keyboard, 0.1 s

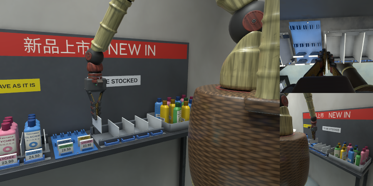R -207 247 863, 0 100 0, 87 0 49, 3. Base. Camera 368, 0 16 99, 100 0 0

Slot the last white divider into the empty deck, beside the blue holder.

> f2 x3
